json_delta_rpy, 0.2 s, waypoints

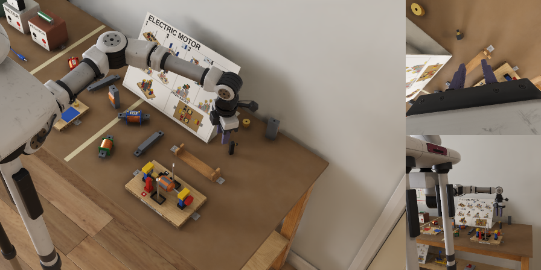R 723 -317 956, 0 0 -100, -54 -84 0, 36. Base. Camera -203 -895 2277, 52 37 -77, 63 -78 5

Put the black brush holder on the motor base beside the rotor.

{"arm": {"position": {"x": 52.4, "y": 0.1, "z": -24.3}, "rotation": {"roll": 0.0, "pitch": -0.6, "yaw": 0.2}}, "base": {"forward": 0.0, "left": -0.1, "turn_left": 0.0}}
